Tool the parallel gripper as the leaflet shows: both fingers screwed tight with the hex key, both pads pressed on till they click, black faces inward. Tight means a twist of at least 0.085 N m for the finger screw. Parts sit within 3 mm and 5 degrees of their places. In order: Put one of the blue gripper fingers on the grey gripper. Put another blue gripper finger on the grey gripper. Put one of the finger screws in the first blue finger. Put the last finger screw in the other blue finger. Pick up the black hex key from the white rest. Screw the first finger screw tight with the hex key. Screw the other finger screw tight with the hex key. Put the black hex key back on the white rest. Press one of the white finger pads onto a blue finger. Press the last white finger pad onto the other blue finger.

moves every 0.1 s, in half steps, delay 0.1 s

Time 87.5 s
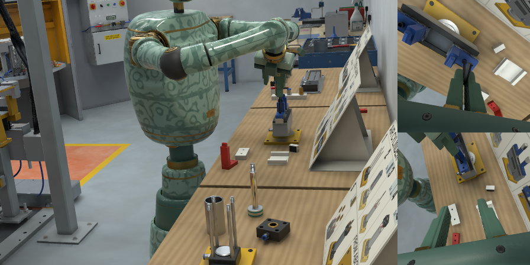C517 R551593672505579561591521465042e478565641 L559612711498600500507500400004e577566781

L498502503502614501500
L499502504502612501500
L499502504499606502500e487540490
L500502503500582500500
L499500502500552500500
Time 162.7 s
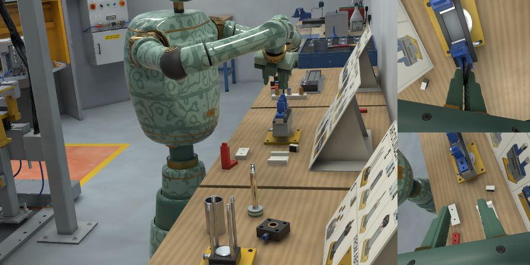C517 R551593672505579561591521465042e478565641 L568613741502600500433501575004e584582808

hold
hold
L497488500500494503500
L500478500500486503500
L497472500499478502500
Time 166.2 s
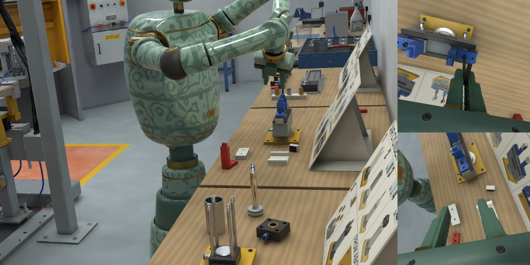C517 R551593672505579561591521465042e478565641 L567607741502600499527500596004e574522808

hold
L500508500500504497500
L501518498501508496500
L501520498
L500516500
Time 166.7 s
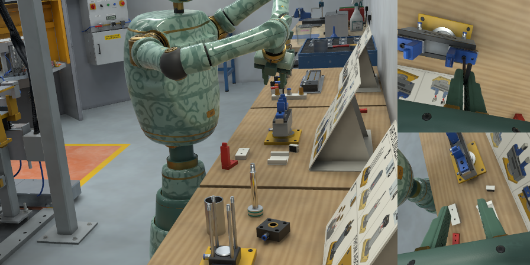C517 R551593672505579561591521465042e478565641 L567609741503600499529500596004e574523807

L500514500
L499512502498506499500
L499506502498534499500
L499502502500562500500
L499500502501576498500
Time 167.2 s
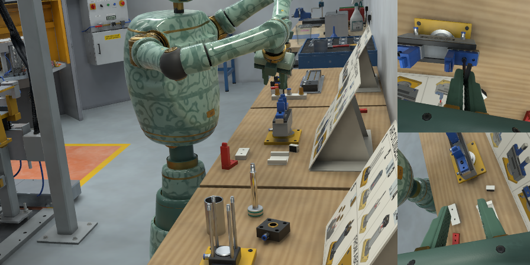C517 R551593672505579561591521465042e478565641 L567613741504600498546500589004e576526807

L499500502501578498500
L499500502500570500500
L499500504500558500500
L499500504500544500500
L499500504501532498500
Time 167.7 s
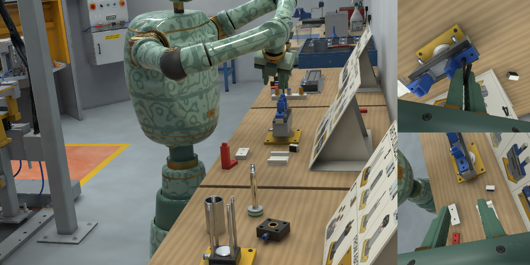C517 R551593672505579561591521465042e478565641 L567613741502600496589500545004e580534811

L499500502501516498500
hold
L500500503503500500500
hold
hold
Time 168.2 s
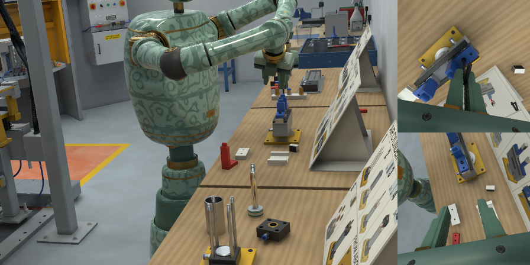C517 R551593672505579561591521465042e478565641 L567613741502600496594500535004e581535811

L500500503501514498500
L500500503501526498500
L500500503500528500500
L500500503500522500500
L500500503501514498500
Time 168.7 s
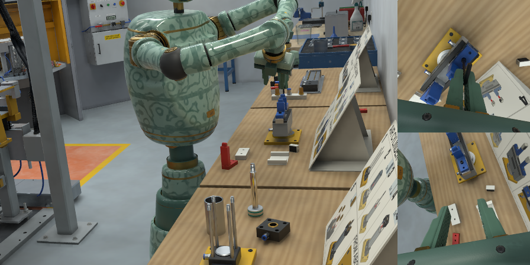C517 R551593672505579561591521465042e478565641 L567613741501600496598500519004e582537812

hold
hold
L500500503501528498500
L500500503501556498500
L500500503501566498500
